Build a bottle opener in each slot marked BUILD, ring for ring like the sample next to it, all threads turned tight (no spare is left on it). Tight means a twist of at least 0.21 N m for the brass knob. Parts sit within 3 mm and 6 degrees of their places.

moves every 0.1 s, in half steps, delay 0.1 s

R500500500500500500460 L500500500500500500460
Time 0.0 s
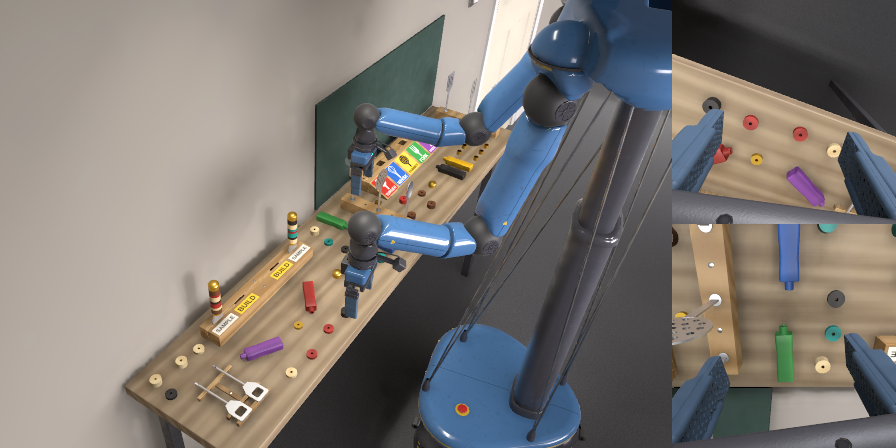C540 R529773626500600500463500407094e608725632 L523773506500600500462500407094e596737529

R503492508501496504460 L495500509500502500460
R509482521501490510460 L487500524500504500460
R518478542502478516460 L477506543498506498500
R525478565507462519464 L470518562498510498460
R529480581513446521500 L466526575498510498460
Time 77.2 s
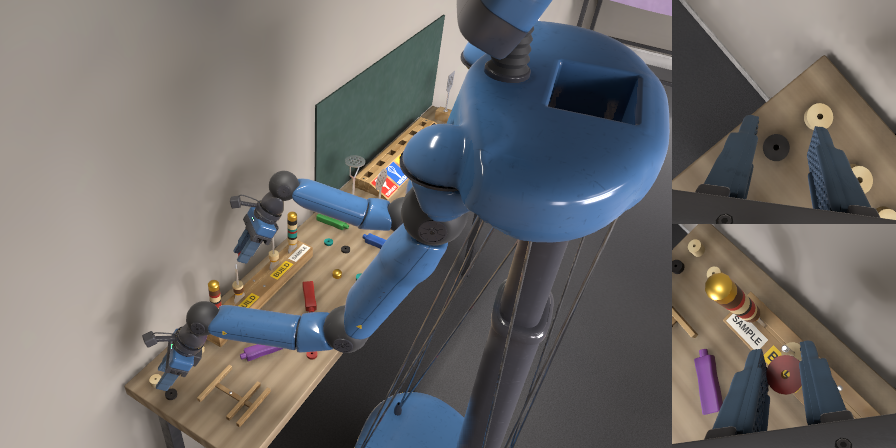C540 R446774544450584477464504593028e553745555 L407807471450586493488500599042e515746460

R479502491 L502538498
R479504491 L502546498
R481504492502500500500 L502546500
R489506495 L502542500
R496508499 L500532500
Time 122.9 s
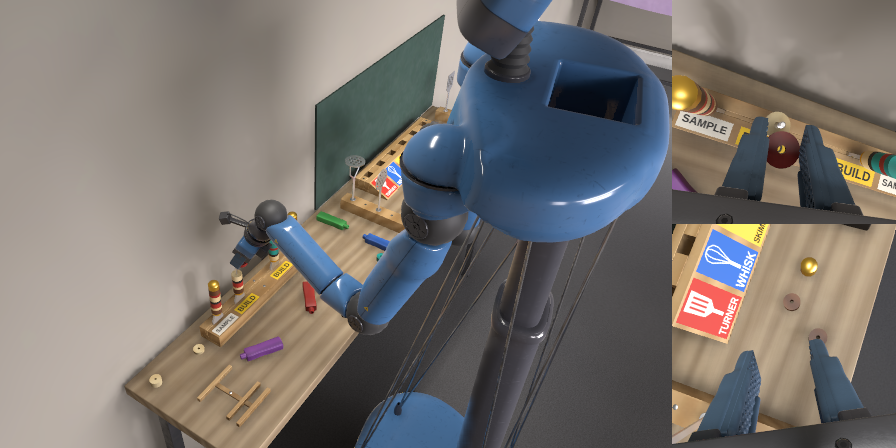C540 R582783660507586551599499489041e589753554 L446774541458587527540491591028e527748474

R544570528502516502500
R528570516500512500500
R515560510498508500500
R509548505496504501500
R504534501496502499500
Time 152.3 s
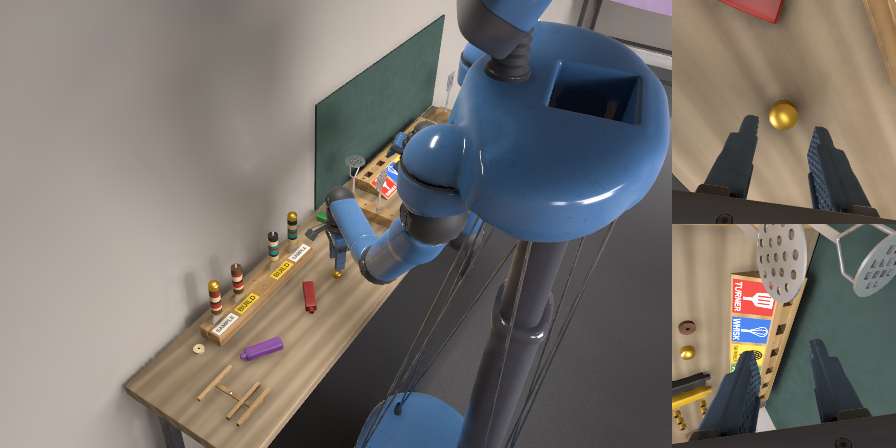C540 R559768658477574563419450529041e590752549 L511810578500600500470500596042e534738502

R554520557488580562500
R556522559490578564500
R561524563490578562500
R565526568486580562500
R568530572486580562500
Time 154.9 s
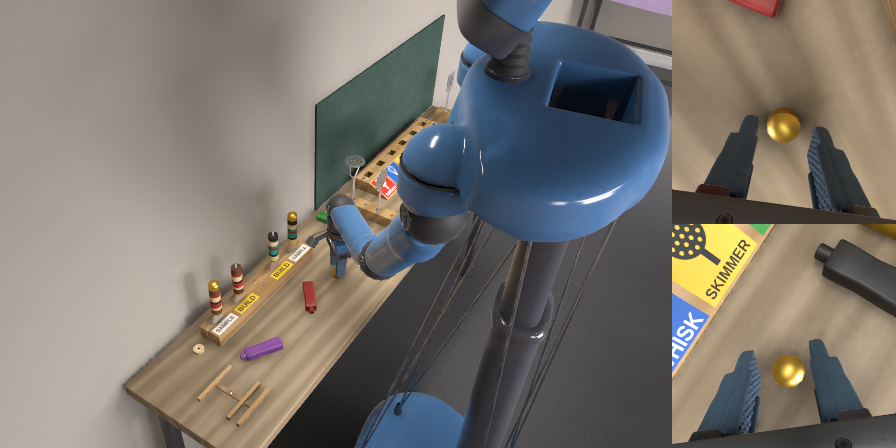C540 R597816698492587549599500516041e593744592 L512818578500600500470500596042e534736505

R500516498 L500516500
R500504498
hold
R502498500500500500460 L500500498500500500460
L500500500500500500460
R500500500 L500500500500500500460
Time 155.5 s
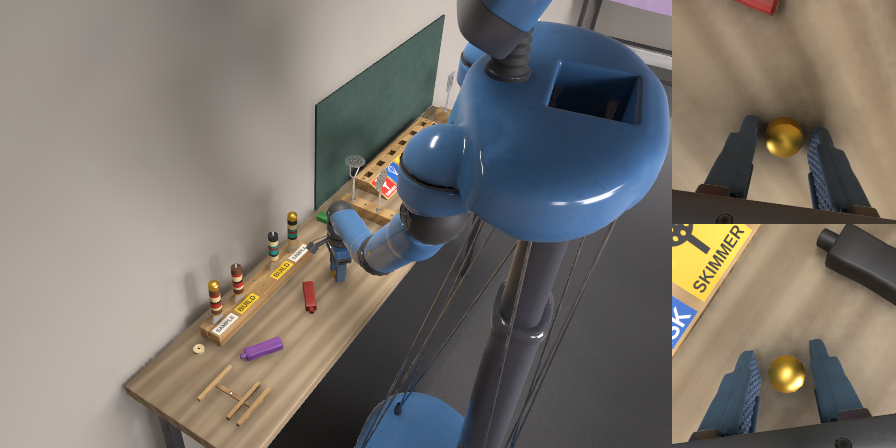C540 R597821698492587549599500516041e593743594 L512822578500600500470500596042e533735506

L500498500
hold
L500500500500500500469
hold
hold
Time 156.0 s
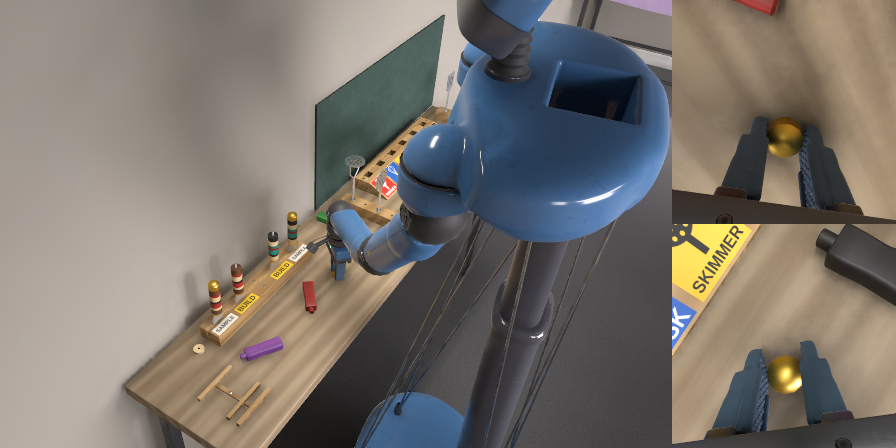C540 R597821698492587549599500516028e593743594 L512822578500600500470500596028e533735507

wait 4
R500478500502500500500 L496482499
R498454498504496497500 L489462495504494501500
R491428493514484486500 L474446485512478502500
R482408486525468473500 L456436473521458503500
R470400474529452460500 L441434465523436503500
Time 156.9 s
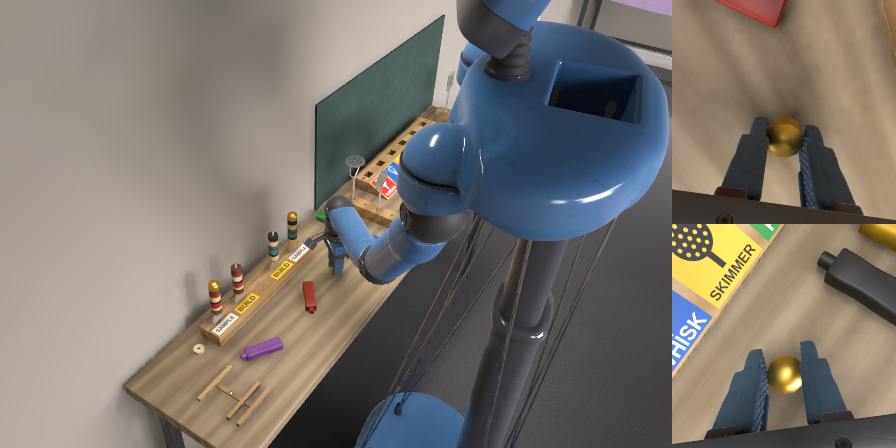C540 R596812698493585553597494522028e592746588 L509815577498600504463495593028e534739500

R461402467529440448500 L430440461518418500500
R455412466528434438500 L429448463513408494500
R453418468526432434500 L433454466511406491500
R455420468523432432500 L435458468507404489500
R455420464521432431500 L435460468506404487500
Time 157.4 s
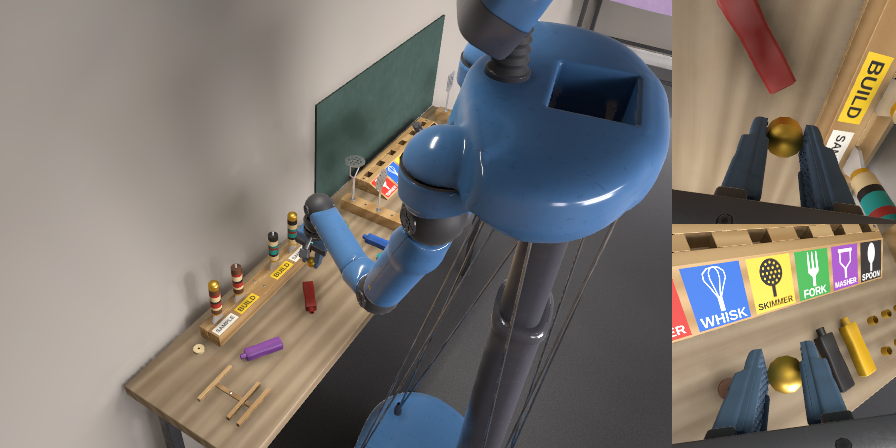C540 R584784688497569572548438561028e588752564 L490798566491598516406487531028e531745486

R448424456521432429500 L437460468506406487500
R441430447519432427500 L439464468504406487500
R436442442514432425500 L439464468502404488500
R434456440510432426500 L437464468502404488500
R436470440506430427500 L435464468502406488500
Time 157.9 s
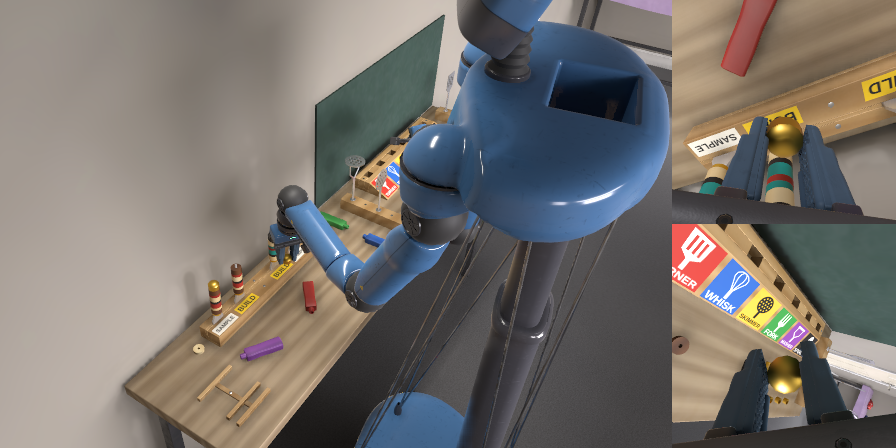C540 R568765674491560580457426551028e590753551 L472788557491599512418499443028e524743487

R440478439504430427500 L435462468502408488500
R442482441505428429500 L437464468501412490500
R444482443505426431500 L439466468501420490500
R448480444505426433500 L442470469499428492500
R450480444508424434500 L446472471497438492500
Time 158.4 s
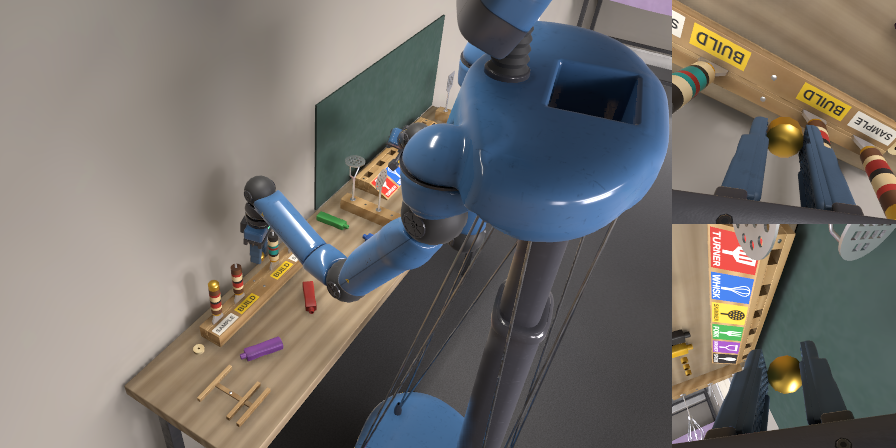C540 R554759659482564575405470502028e592752547 L456779549493600507480505402028e514738490

R450482444512422438500 L450476474497450492500
R450482444514422442500 L457482477495462495500
R448482442519420443500 L465490482495474495500
R448484440521418445500 L472496486497482496500
R448486440525418448500 L481502490498490498500
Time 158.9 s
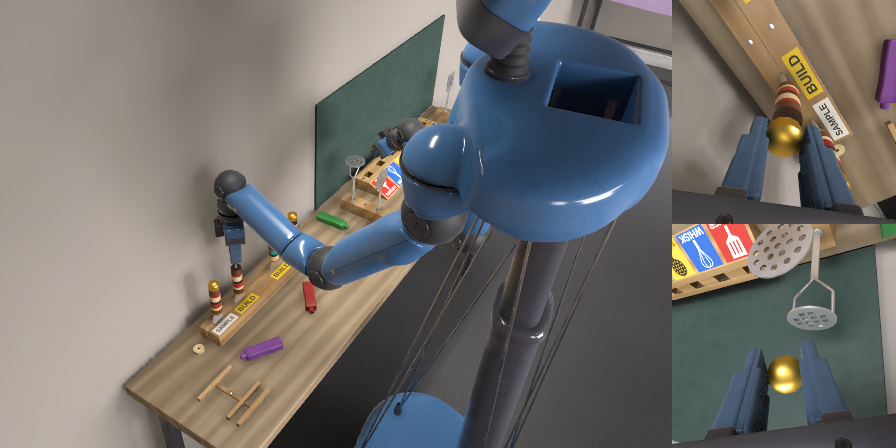C540 R540754643469569565429529436028e594752546 L443774543498600501524501403028e504732492

R446490439528418452500 L491508495498496498500
R443496435530418454500
R441498433534418455500 L500500498500498500500
R437500434537418457500
R435504432539418459500
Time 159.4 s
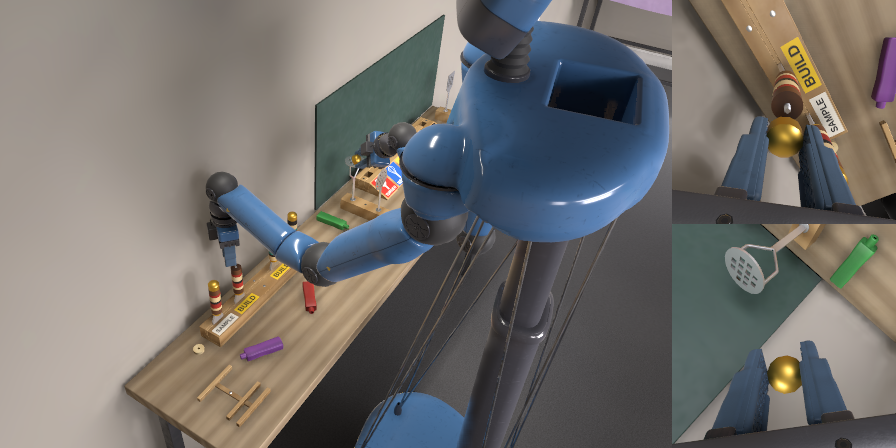C540 R524752626455570555513566426028e599752545 L440775541500600500530500405028e502730492

R432510430541418458500
R430514429541418460500
R426516427541418460500
R424520427541418460500
R422524426541420460500
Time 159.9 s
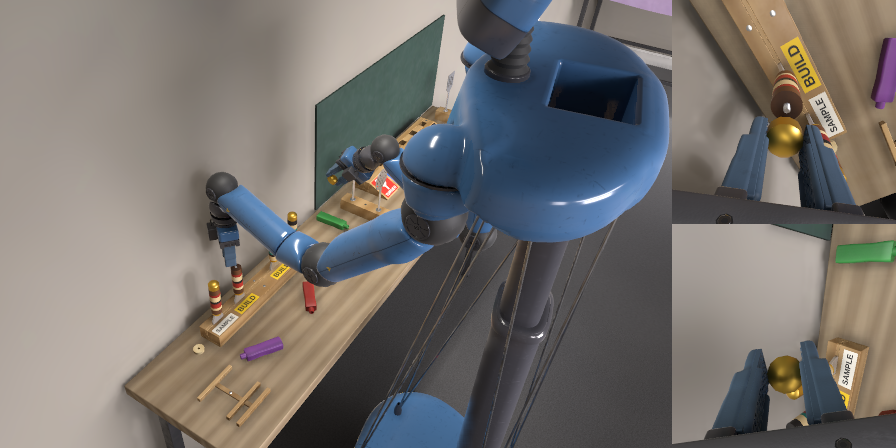C540 R505755606445571543576564491028e599752549 L440775541500600500530500405028e502730492

R420528428539422461500
R424530431533426461500
R429530435528434466500
R434528442524444471500
R443526451519452475500
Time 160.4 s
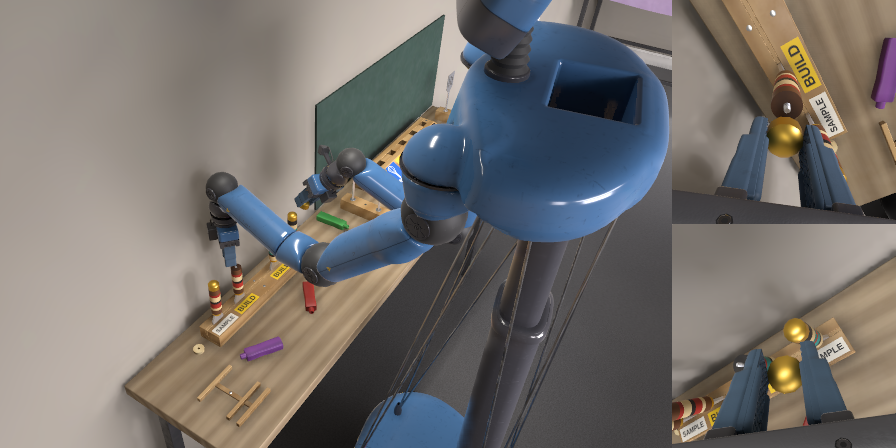C540 R484763587447579529572525565028e585753555 L440775541500600500530500405028e502730492

R452526460513462478500
R461526467510470483500
R468522474506480487500
R473520481505488491500
R483516492503492496500
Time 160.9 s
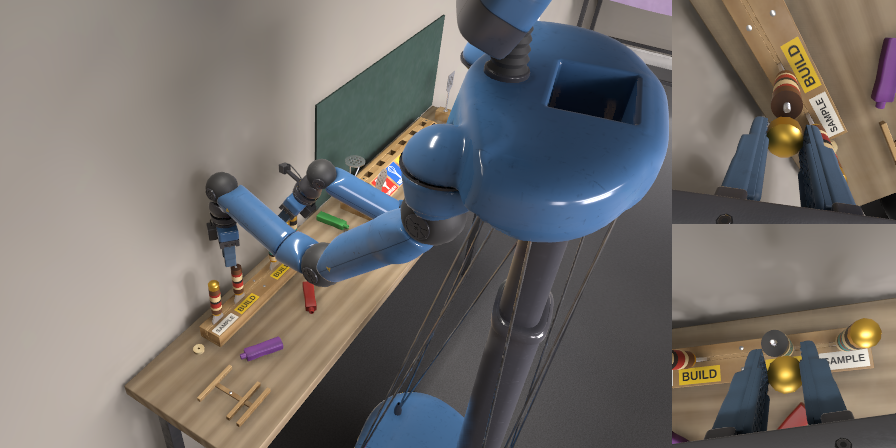C540 R470771575455586523548502588028e570750556 L440775541500600500530500405028e502730492

R490512497502496498500
R496506501
R500502500
hold
hold
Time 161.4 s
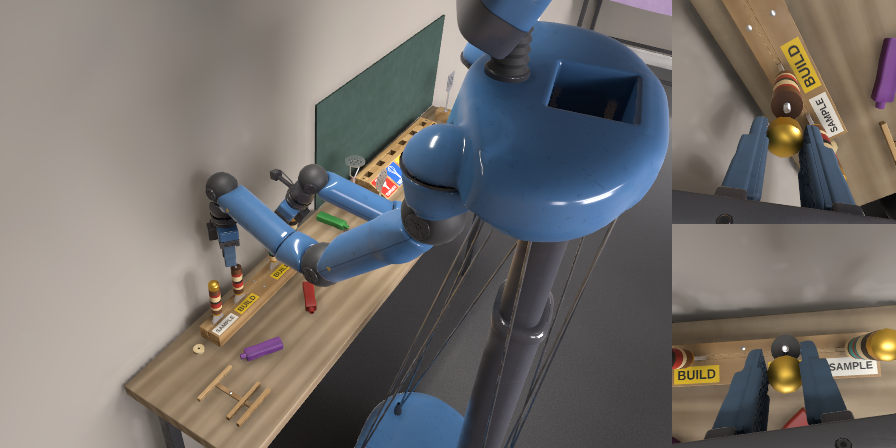C540 R468773575456587523545500589028e568750556 L440775541500600500530500405028e502730492

R493500505 L508502503
R481504511 L515504504
R479506511 L515506504
R483506508 L513508504
R491508505 L508508503
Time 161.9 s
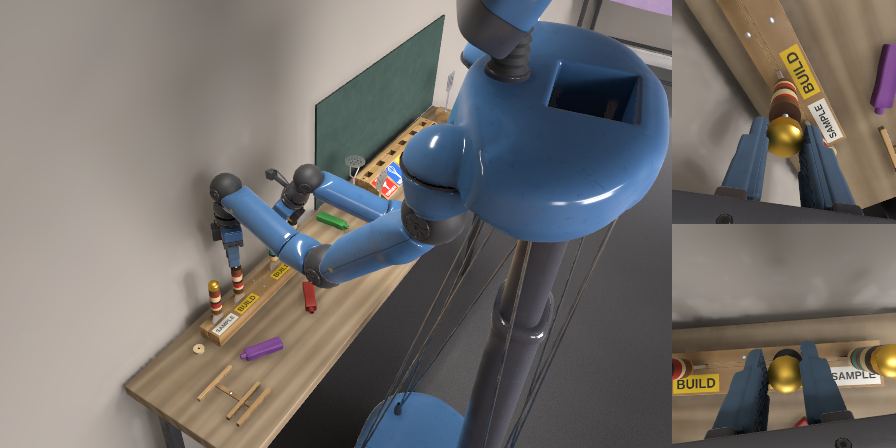C540 R464775577456587523545500589028e566750556 L443776542500600500530500405028e503731492

R496506503 L504506501
R500506500 L502506500
R500506500 L502508500
R500506500 L502508500
R502506500 L500506500
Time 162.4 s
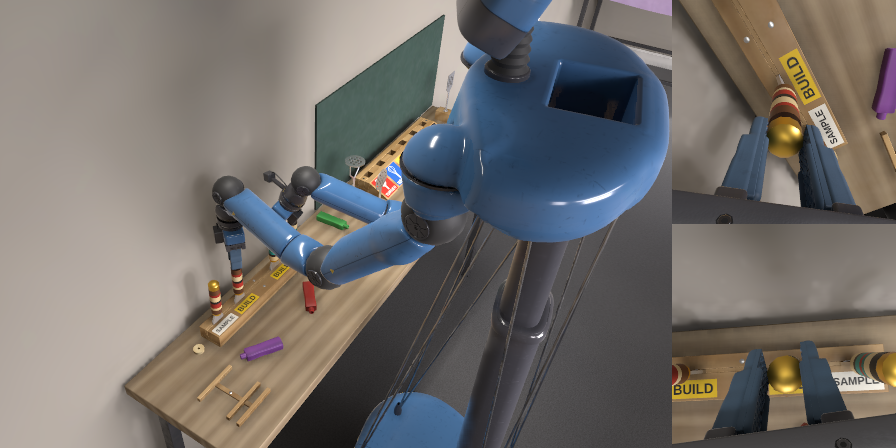C540 R463777577456587523545500589028e565749557 L444779542500600500530500405028e504732492

R502504500
L500500500
hold
hold
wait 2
R500502500
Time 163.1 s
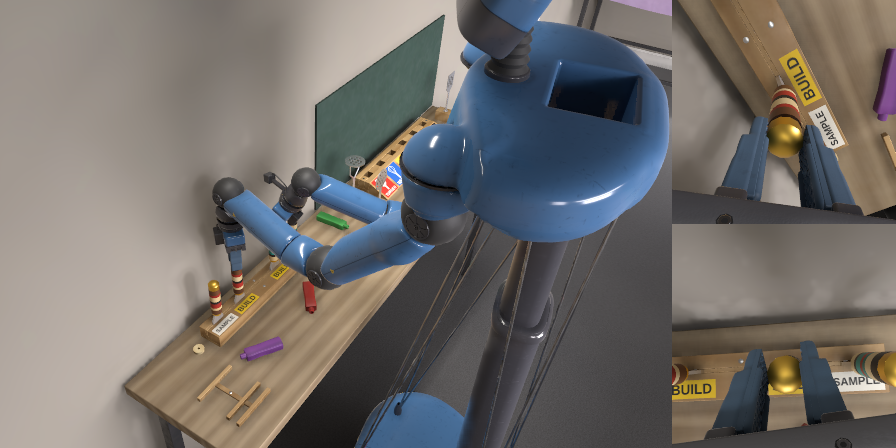C540 R463778577456587523545500589028e565749557 L443779543500600500530500405028e504732492

R500506500500500500513
hold
hold
hold
hold
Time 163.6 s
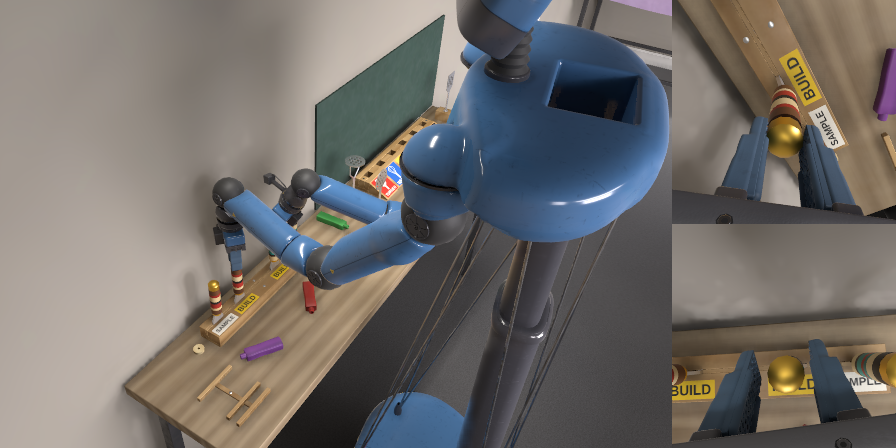C540 R463779577456587523545500589041e565749557 L443779543500600500530500405028e504732492

hold
R513486492
R524474487496506501500
R523472489480530501500
R515474492464554501500
R505478495456570500500
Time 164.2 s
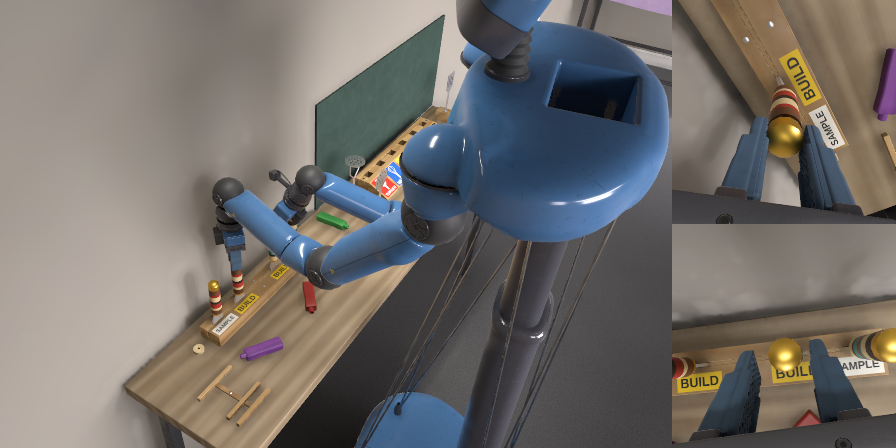C540 R467774575458589520559509580041e565749557 L444779542500600500530500405028e504732492

R497484496455576496500
R492488497459578491500
R490490497464578489500
R492492497470574486500
R493496495474570483500
